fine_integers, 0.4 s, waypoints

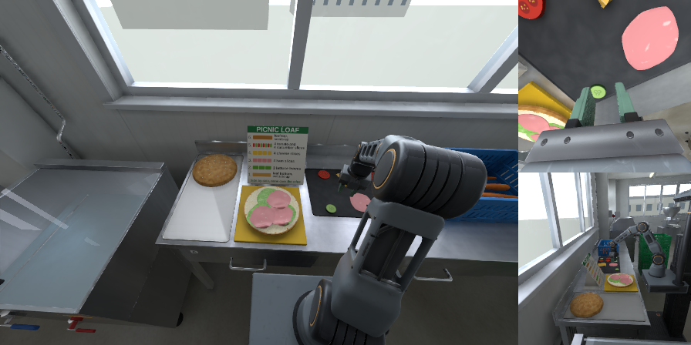R 474 -165 94, 1 2 -100, -37 -93 -2, 35. Base. Camera 21 170 648, 70 3 -72, 4 -100 0
47424,-16529,9384,-30681,5919,-95,3450,0,0,0

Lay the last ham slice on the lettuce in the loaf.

49469,-27584,9293,-31363,-1431,-73,3450,3,3,0
